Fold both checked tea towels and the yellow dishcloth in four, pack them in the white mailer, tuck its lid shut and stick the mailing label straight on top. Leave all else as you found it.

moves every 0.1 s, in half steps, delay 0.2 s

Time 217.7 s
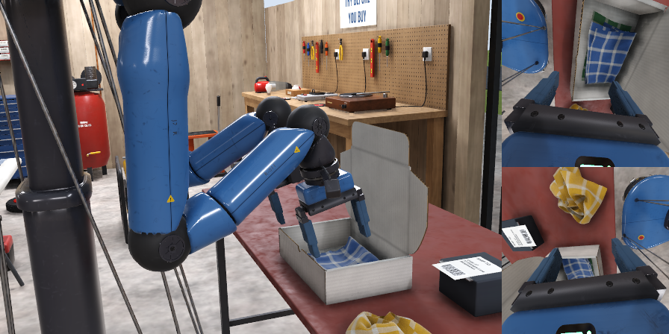C513 R540594479524597506407525473094e466573434 L527595527524597506593475527094e445573542

B502453501
B502450500
B502448500
B502450501
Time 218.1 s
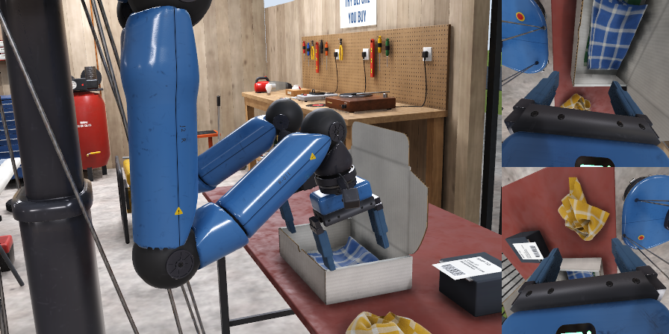C513 R547594460524597506407525473094e473573415 L533594508524597506593475527094e452573523

B502454501
B502460500
B502468500
B501479500
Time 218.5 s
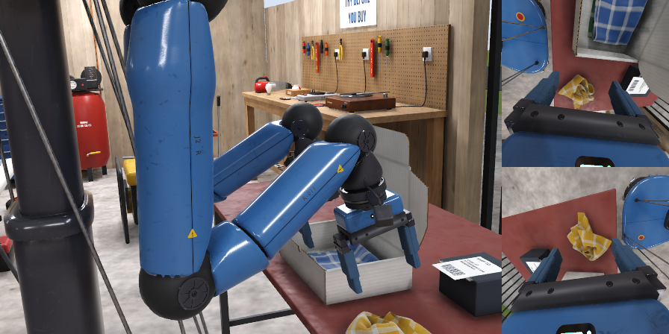C513 R553594442524597507407525473094e478573400 L539594490524597507593475527094e457573508

B500490500
hold
hold
hold
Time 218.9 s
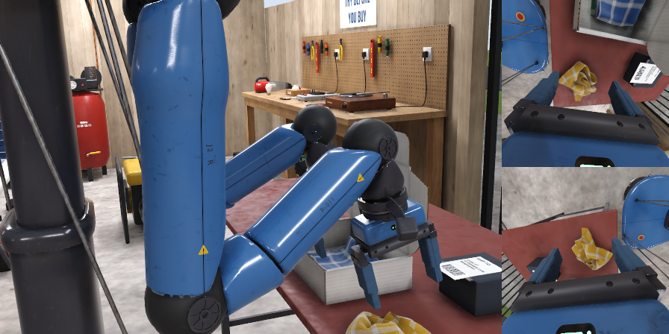C513 R557595431524597507407525473094e482573390 L543594480524597507593475527094e460573498

hold
hold
R503512500501500504495 L501510489497472505494
R505522506502500506490 L500522484492444509488
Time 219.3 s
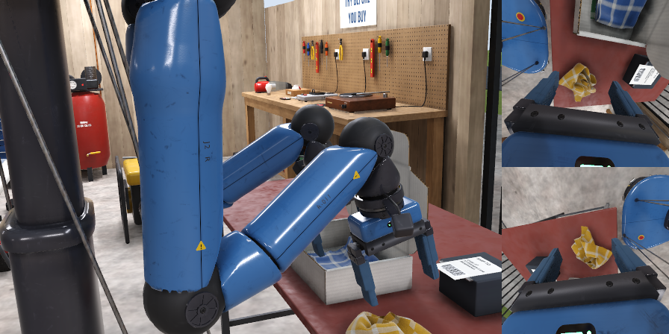C513 R556594433524597506407525473094e482573391 L542594481524597506593475527094e460573498

R508526509502500506500 L503526482491434508500
R508526509501498507485 L502526480490434506482
R506526508501498507500 L503526479490434506500
R506524508504500507495 L502526477487436506494
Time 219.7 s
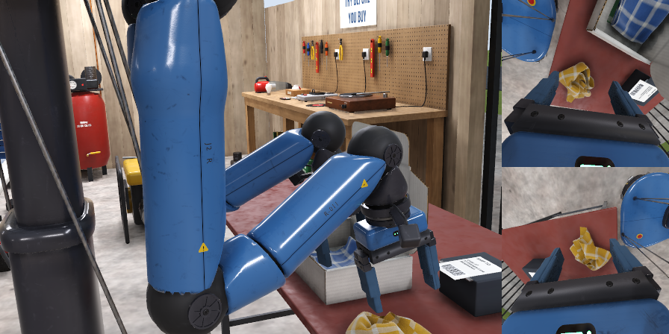C513 R558599434520598508406521473079e483573392 L543599477516598509576482563082e465573496

R506524508504500507500 L502524477487436506500
R506526508502498506495 L502524477488434507494
R506526508502498506500 L502526477488434510500
R506524508501500507495 L502526477489434512494
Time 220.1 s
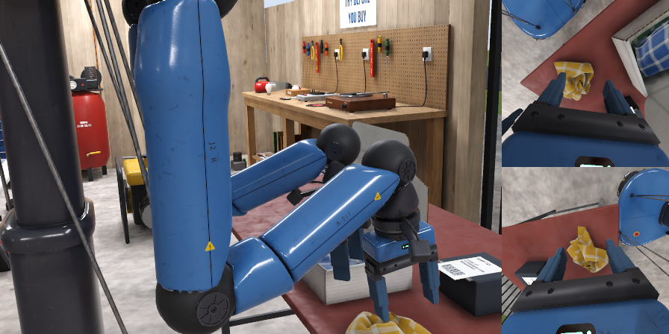C513 R559605436514599509405516473069e485573393 L543605472507600506536492593065e469573495

R506524508502500509500 L502526477489434515500
R506526508504500507495 L501524476490434516494
R506526508502500506500 L501524476492434515500
R506526508502498506495 L502524475492434515494
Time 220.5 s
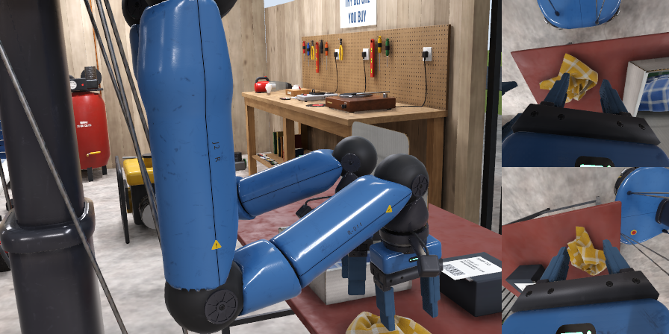C513 R561611437508599511404511472059e488573395 L544611467495600498487502599053e474572494

R506524508501498507500 L504524476492434512500
R506524508501500507495 L505524478492434509494
R506526508504500507500 L504524476491434511500
R508526506504500507495 L505524475491436511494
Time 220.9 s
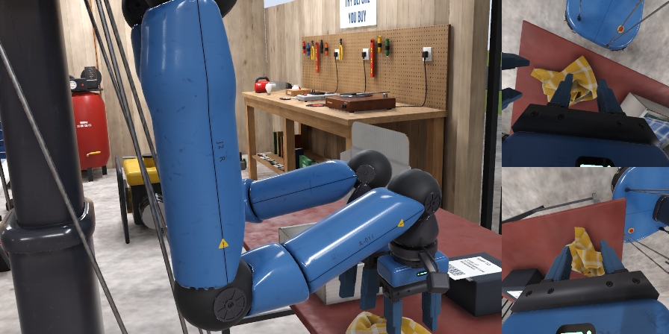C513 R562616439503599512404507472054e490573396 L544616462488599489445503583046e476571493

R505528506502498506500 L506528476491438508500
R505532506502498506500 L506532479492444506500
R504540505 L503542485495458507500
R503548503500500503500 L502548490495474504500
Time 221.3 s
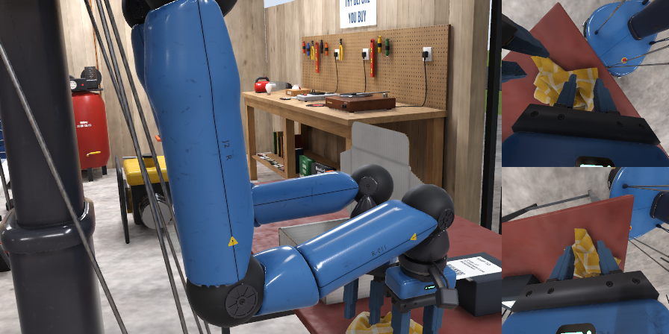C513 R563623441497599514404501471044e494573398 L546623457490596475409501542034e475572494

R501546502 L502544496497488500500
R500534500 L500534500
R499518498 L500518500
R499506498502500499478 L496510501501500502490
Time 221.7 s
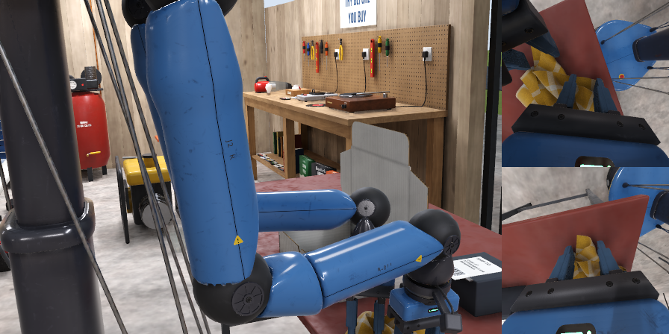C513 R564632441495599514404499471044e495573398 L546631455492596471403500526034e474572494

R500506500500500500500 L498510501501500502490
R500506500 L498510501500500503490
hold
L496510501501502502490
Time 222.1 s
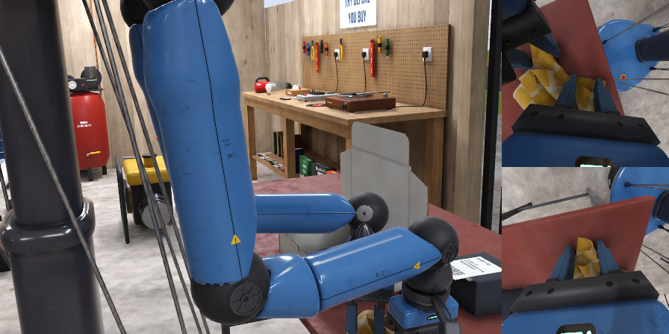C513 R564634441496599514404500471041e495573398 L547633455493596471403501525033e474572494

R497506500500500500497
hold
hold
hold
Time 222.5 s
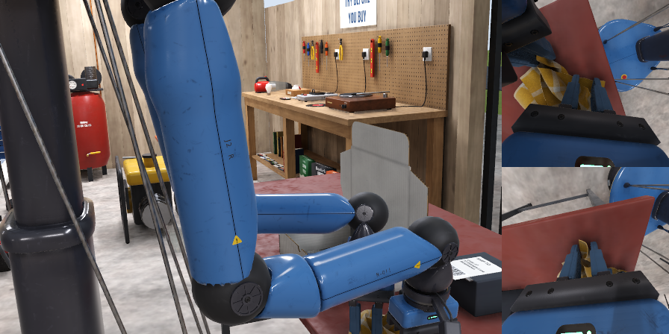C513 R564634441496599514404500471020e495573398 L547633455494596472403502526025e474572494

L496510501501500504500
R500506500501500502490 L496510501501500504491
R500506500501500502490 L496510501500500503491
R500506500500500500494 L494510502500500503494
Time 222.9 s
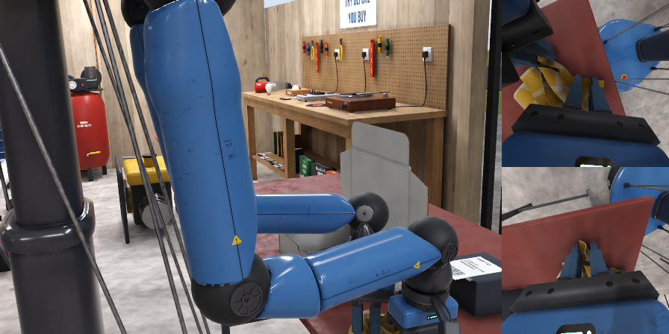C513 R564634441496599514404500471014e495573398 L547633454494596472403501526013e474572494

R500506500500500500494 L495510504500502503495
hold
hold
hold
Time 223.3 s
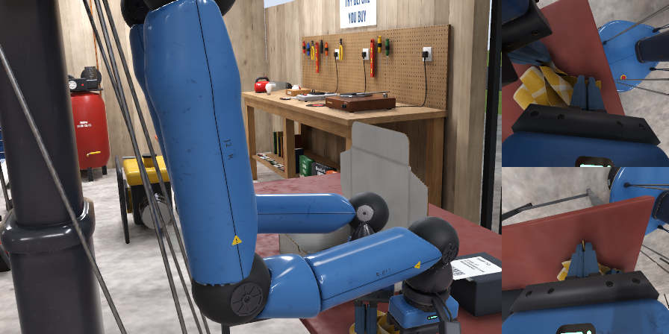C513 R564634441496599515404500471004e495573398 L547633455493595471403501526006e474572494

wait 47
R502484499500502500500 L498490504504500502500
R502462496499504498500 L497468505507504499500
R505442493498510494500 L499446508515510493500
R505432491496516493500 L499432514523514486500
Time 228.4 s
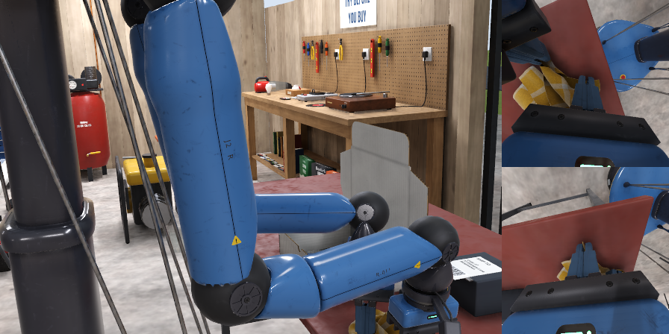C513 R564632441496599515404500471004e495573398 L546632455492596472403500526003e474572494

R507424486498518491500 L500426518526516484500
R507422486498520488500 L501424520528518484500
R511420491500522487500 L508420525529520481500
R515416496501522486500 L512416529529520478500
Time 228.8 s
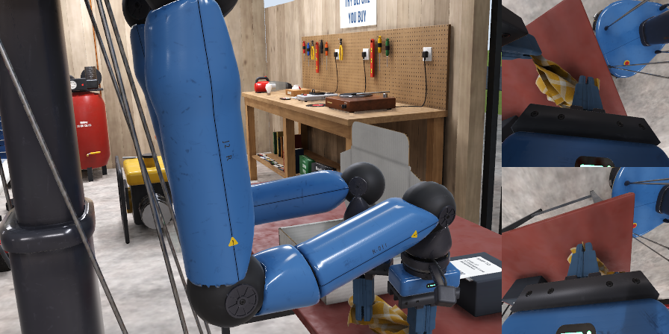C513 R565618439502599513402505481004e493573397 L546618458499599487407504535003e473572493

R516414500503522482500 L515414534526520475500
R515412506506522479500 L519414539524520472500
R513412513508522478500 L525412542521520472500
R514410520509522477500 L527410542518520472500
